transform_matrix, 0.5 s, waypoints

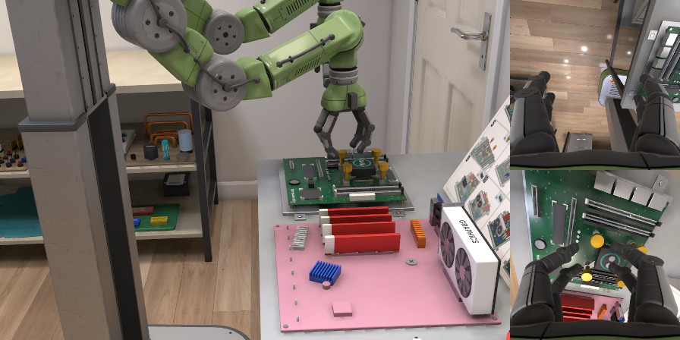R 458 66 83, 3 0 -100, 93 36 2, 44, tips 18 -30 146, 18 30 147, -18 30 147, -18 -29 146. L 435 357 168, 0 0 -100, 13 -99 0, 126, tips 18 74 147, 18 -74 147, -18 -74 147, -18 74 147. Base. Camera 368 -1186 588, -8 91 -41, 100 7 -4
right matrix: -0.355 0.934 0.025 0.458 0.935 0.356 -0.002 0.066 -0.011 0.023 -1.000 0.083; gripper: 0.044; thumb: 0.018 -0.030 0.146; index: 0.018 0.030 0.147; middle: -0.018 0.030 0.147; ring: -0.018 -0.029 0.146
left matrix: 0.991 0.132 -0.004 0.435 0.132 -0.991 -0.003 0.357 -0.004 0.002 -1.000 0.168; gripper: 0.126; thumb: 0.018 0.074 0.147; index: 0.018 -0.074 0.147; middle: -0.018 -0.074 0.147; ring: -0.018 0.074 0.147
base: 0.000 0.000 0.000

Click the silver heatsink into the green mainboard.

right matrix: -0.811 0.577 -0.100 0.395 0.571 0.817 0.083 -0.073 0.129 0.010 -0.992 0.088; gripper: 0.070; thumb: 0.018 -0.043 0.146; index: 0.018 0.043 0.146; middle: -0.018 0.043 0.147; ring: -0.018 -0.043 0.146
left matrix: 0.991 0.132 -0.004 0.435 0.132 -0.991 -0.001 0.356 -0.004 0.000 -1.000 0.169
